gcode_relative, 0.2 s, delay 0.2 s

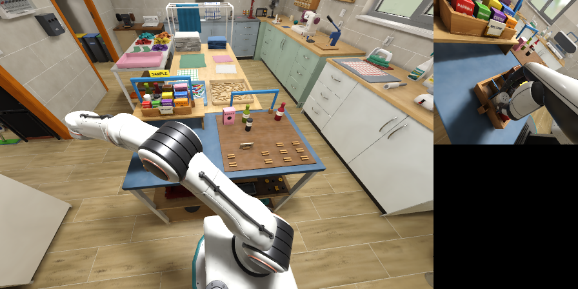R 518 443 98, 1 -1 -100, 48 -87 1, 28, tips 22 42 176, 33 91 178, 9 91 178, -14 61 80, -31 59 72. Base. Camera 18 150 686, 64 -7 -76, -11 -99 0

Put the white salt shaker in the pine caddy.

G91 G1 X0.0 Y0.0 Z0.0 A0.0 B0.0 C0.0 S32.9
M100 (thumb) 0.6 -1.7 0.2
M100 (index) -0.6 1.3 -0.1
M100 (middle) 0.2 1.1 0.0
